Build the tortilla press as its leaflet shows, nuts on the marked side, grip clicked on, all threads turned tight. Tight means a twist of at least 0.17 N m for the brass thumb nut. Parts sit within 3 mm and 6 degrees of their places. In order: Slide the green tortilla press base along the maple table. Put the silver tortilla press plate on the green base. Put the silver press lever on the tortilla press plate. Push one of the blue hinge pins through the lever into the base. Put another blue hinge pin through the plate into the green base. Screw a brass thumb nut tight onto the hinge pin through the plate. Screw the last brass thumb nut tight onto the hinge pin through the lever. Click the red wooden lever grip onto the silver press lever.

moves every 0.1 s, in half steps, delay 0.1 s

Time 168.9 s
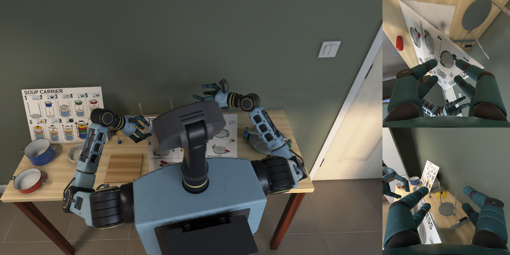C546 R507683480414518548549500587063t519460631i519539632m481540631r481460631e593713398 L445709453557574537480469593032t518524631i519476631m481476631r481524631e400709368

B525573473
B525572473
B525571473
B524569474
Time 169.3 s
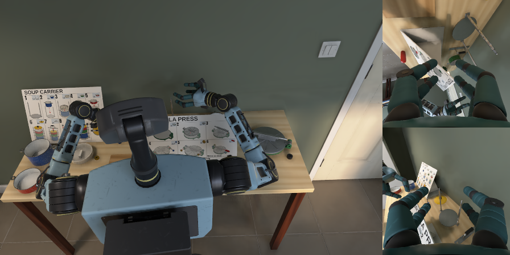C546 R487683484418518555556500583063t519460631i519539632m481540631r481460631e566713396 L423709462560574532487469594032t518524631i519476631m481476631r481524631e371708382

B523567475
B523566475
B522564476
B521562477
